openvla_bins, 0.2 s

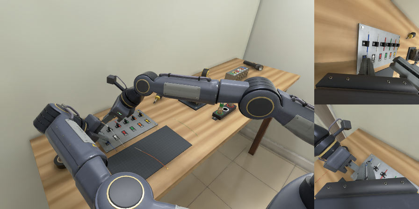R -190 55 631, -71 54 45, 9 -56 82, 4. L -201 132 643, 36 41 84, 63 -77 11, 0. Camera 499, 1 -83 -56

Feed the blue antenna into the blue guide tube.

128 128 128 128 128 128 17 128 128 128 128 128 128 10
